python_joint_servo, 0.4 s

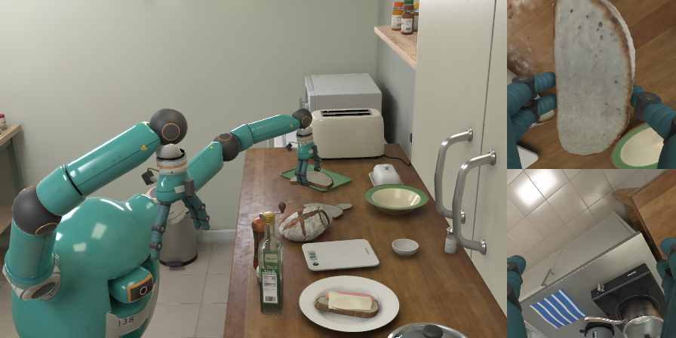R joints 159 55 -98 66 133 -114 -42, 451 -141 1302, 0 0 -100, 0 100 0, 126, tips 0 -75 146, 12 74 147, -12 74 147. L joints 113 118 -101 39 -76 89 30, 233 838 1038, 7 14 -99, 8 99 14, 64, tips 0 42 145, 12 -40 144, -12 -39 143. Torso joints 429. Base. Camera 1199 -972 1867, -52 77 -36, 84 54 -4
right.servo_j([2.775, 0.955, -1.705, 1.149, 2.318, -1.997, -0.735])
right.gripper.move(0.126)
right.move_thumb(0.000, -0.075, 0.146)
right.move_index(0.012, 0.074, 0.147)
right.move_middle(-0.012, 0.074, 0.147)
left.servo_j([1.966, 2.053, -1.771, 0.687, -1.325, 1.551, 0.520])
left.gripper.move(0.064)
left.move_thumb(0.000, 0.042, 0.145)
left.move_index(0.012, -0.040, 0.144)
left.move_middle(-0.012, -0.039, 0.143)
torso.move(0.429)
base.move(0.000, 0.000, 0.000)

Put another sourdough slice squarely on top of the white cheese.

right.servo_j([2.774, 0.955, -1.705, 1.149, 2.317, -1.997, -0.736])
left.servo_j([1.952, 2.037, -1.722, 0.791, -1.337, 1.562, 0.672])
left.gripper.move(0.061)
left.move_thumb(0.000, 0.040, 0.146)
left.move_index(0.012, -0.038, 0.144)
left.move_middle(-0.012, -0.038, 0.143)
